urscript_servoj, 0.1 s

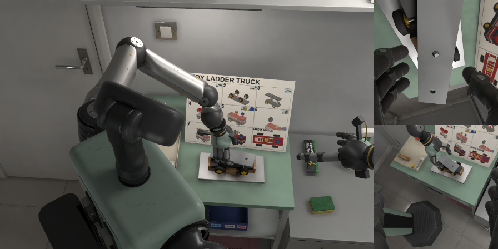R joints 90 49 -68 93 -73 40 159, 549 -108 511, -9 78 -61, 97 -8 -24, 126, tips 0 -75 145, 23 74 147, 0 74 147, -23 74 147. L joints 80 53 -111 106 -46 -22 -14, 528 244 127, 29 -12 -95, 83 52 19, 67, tips 0 43 145, 23 -41 147, 0 -41 147, -23 -42 147. Torso joints 908. Base. Camera -109 -486 1443, 34 54 -77, 83 -56 -3
servoj([1.5666, 0.8625, -1.1888, 1.6217, -1.2820, 0.6934, 2.7751]) # right
rq_move(0) # right
set_thumb([0.000, -0.075, 0.145]) # right
set_index([0.023, 0.074, 0.147]) # right
set_middle([0.000, 0.074, 0.147]) # right
set_ring([-0.023, 0.074, 0.147]) # right
servoj([1.3894, 0.9267, -1.9302, 1.8552, -0.8069, -0.3870, -0.2434]) # left
rq_move(120) # left
set_thumb([0.000, 0.043, 0.145]) # left
set_index([0.023, -0.041, 0.147]) # left
set_middle([0.000, -0.041, 0.147]) # left
set_ring([-0.023, -0.042, 0.147]) # left
set_torso([0.908])
set_base([0.000, 0.000, 0.0000])

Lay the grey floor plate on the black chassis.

servoj([1.3746, 0.9157, -1.9334, 1.8465, -0.7891, -0.4092, -0.2468]) # left
rq_move(128) # left
set_thumb([0.000, 0.038, 0.145]) # left
set_index([0.023, -0.039, 0.146]) # left
set_middle([0.000, -0.039, 0.146]) # left
set_ring([-0.023, -0.039, 0.146]) # left
set_base([0.000, 0.000, -0.0004])
